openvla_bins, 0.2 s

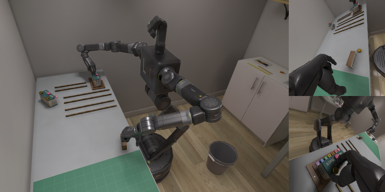R -476 -223 1716, -6 80 60, 74 44 -50, 22, tips 15 26 124, 24 61 126, 6 64 125, -10 40 66, -21 39 60. L -81 254 1054, -6 80 60, 89 32 -33, 52, tips 15 -1 124, 15 -93 125, 6 -44 74, -9 -40 66, -21 -39 60. Base. Camera 1811, 6 -79 -61

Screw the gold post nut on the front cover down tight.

128 128 128 128 128 128 11 129 134 126 128 126 127 128 125 126 128 128 126 129 128 126 128 128 128 128 128 128 139 128 128 128 128 128 128 128 128 128 128 128 128 128 128 128 128 128 128
